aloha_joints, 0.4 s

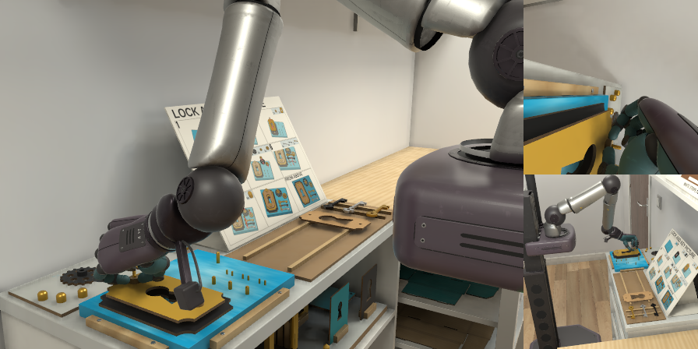R joints 3 65 31 117 30 -65 -91, 533 116 39, 46 -55 -70, 76 64 -1, 4, tips 18 32 107, 19 58 109, 6 44 68, -10 41 60, -21 40 54. Torso joints 791. Base. Camera 7 582 346, 53 -82 -22, -84 -55 0
[0.050, 1.133, 0.545, 2.034, 0.526, -1.134, -1.583, 0.04, 0.018, 0.032, 0.107, 0.019, 0.058, 0.109, 0.006, 0.044, 0.068, -0.010, 0.041, 0.060, -0.021, 0.040, 0.054, 0.791, 0.000, 0.000, 0.000]

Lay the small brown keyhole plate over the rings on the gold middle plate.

[0.061, 1.087, 0.563, 2.056, 0.551, -1.118, -1.598, 0.11, 0.018, 0.029, 0.107, 0.018, 0.065, 0.108, 0.006, 0.044, 0.070, -0.010, 0.041, 0.062, -0.021, 0.040, 0.055, 0.791, 0.000, 0.000, 0.000]
